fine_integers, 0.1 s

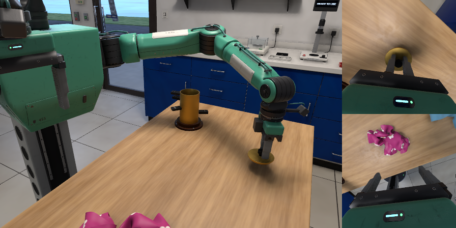R 489 -214 329, 0 0 -100, 0 -100 0, 110. L 699 349 58, 0 -1 -100, 55 -83 1, 21. Base. Camera 900 -332 497, -59 68 -43, 75 66 0
48922,-21368,32869,31415,-1,-51,11000,69862,34857,5751,29984,9076,10,2091,0,0,0

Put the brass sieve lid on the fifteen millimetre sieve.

48857,-21332,32900,31411,-1,-46,11000,65485,35906,8954,29969,9076,-61,8,-8,-3,-1
